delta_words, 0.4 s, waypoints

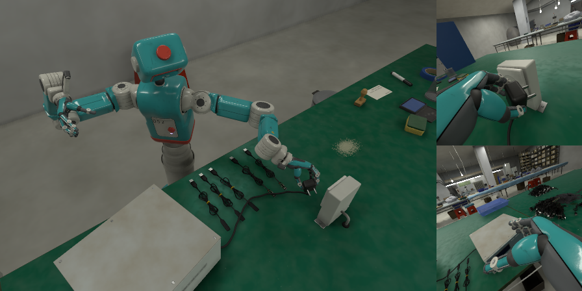R -349 452 560, 90 36 -25, -27 0 -96, 63, tips 10 -8 81, 14 69 82, 3 70 83, -8 70 80, -19 69 68. L 266 642 500, 33 74 -59, -94 29 -16, 31, tips 9 -9 82, 13 -50 83, 3 -50 83, -8 -50 81, -18 -46 72. Camera 760, 0 70 72, 100 0 0

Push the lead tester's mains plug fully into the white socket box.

R right 0 L right 28 down 17 away 39 tipnear 11 ccw 21 tipleft 9 close 15t502477494i500512497m500506499r500505499l500500500
